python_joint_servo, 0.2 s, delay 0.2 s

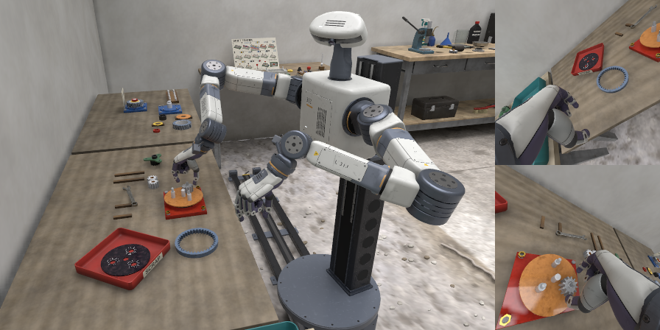R joints 102 28 -116 105 -118 86 -59, 568 -144 78, 1 -1 -100, 77 -64 1, 33, tips 15 14 124, 15 80 125, 6 44 74, -10 41 65, -21 39 59. L joints 63 72 -55 126 65 -74 42, 495 277 163, 0 -1 -100, -98 18 0, 32, tips 15 -15 124, 15 -79 125, 6 -43 74, -10 -41 66, -21 -39 60. Torso joints 612. Base. Camera 835 1022 705, -36 -83 -44, -92 40 -1
right.servo_j([1.786, 0.482, -2.023, 1.832, -2.062, 1.501, -1.024])
right.gripper.move(0.033)
right.move_thumb(0.015, 0.014, 0.124)
right.move_index(0.015, 0.080, 0.125)
right.move_middle(0.006, 0.044, 0.074)
right.move_ring(-0.010, 0.041, 0.065)
right.move_little(-0.021, 0.039, 0.059)
left.servo_j([1.104, 1.252, -0.952, 2.196, 1.133, -1.297, 0.735])
left.gripper.move(0.032)
left.move_thumb(0.015, -0.015, 0.124)
left.move_index(0.015, -0.079, 0.125)
left.move_middle(0.006, -0.043, 0.074)
left.move_ring(-0.010, -0.041, 0.066)
left.move_little(-0.021, -0.039, 0.060)
torso.move(0.612)
base.move(0.000, 0.000, 0.000)

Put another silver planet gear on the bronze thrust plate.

right.servo_j([1.834, 0.675, -2.045, 1.755, -2.100, 1.276, -1.412])
right.move_middle(0.006, 0.044, 0.073)
right.move_ring(-0.010, 0.040, 0.066)
right.move_little(-0.021, 0.039, 0.060)
left.move_index(0.015, -0.080, 0.125)
left.move_middle(0.006, -0.043, 0.073)
